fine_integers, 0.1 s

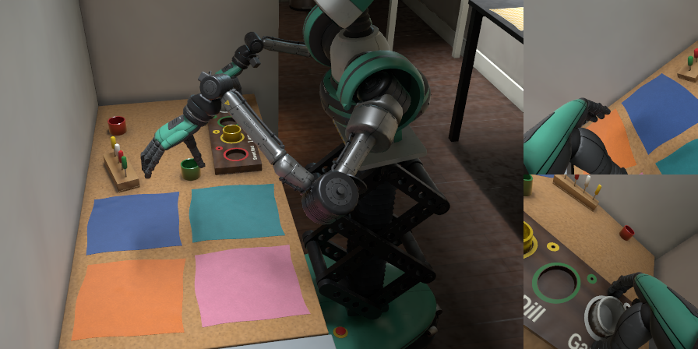R 372 -389 844, 0 1 -100, 100 9 0, 78, tips 15 0 124, 24 93 125, 6 93 125, -10 40 66, -21 39 59. L 540 254 1027, 0 0 -100, -100 0 0, 96, tips 15 12 123, 21 -106 124, 4 -106 125, -12 -107 122, -28 -104 102. Base. Camera 500 1403 1763, -11 -82 -56, -99 15 -1
37178,-38899,84407,-21166,-23157,-148,7845,1453,-9,12417,2363,9324,12549,634,9348,12537,-976,4049,6560,-2139,3881,5928,53969,25428,102654,22189,-22224,6,9600,1514,1203,12308,2107,-10567,12423,402,-10621,12530,-1249,-10690,12154,-2808,-10445,10217,0,0,0

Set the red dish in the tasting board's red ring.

37192,-38901,85074,-21166,-23157,-147,7854,1463,-31,12419,2404,9321,12537,628,9297,12537,-983,4014,6548,-2120,3882,5952,53970,25431,102651,22189,-22223,5,9600,1514,1203,12308,2107,-10568,12423,402,-10621,12530,-1249,-10690,12154,-2808,-10446,10217,-11,-15,-1
